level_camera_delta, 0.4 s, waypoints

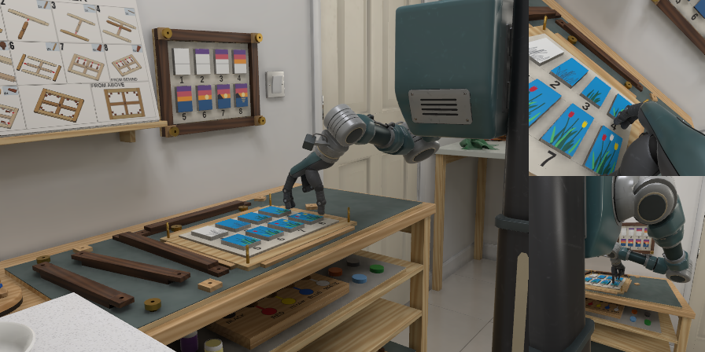R 86 297 1131, 0 100 1, -72 0 69, 78, tips 16 1 125, 24 93 125, 6 94 125, -10 41 58, -22 40 53. Base. Camera 357, -1 19 98, 100 4 0

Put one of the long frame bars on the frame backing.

R500492500500500500499t499500500i500500500m500499500r500499506l500498506 B500500500
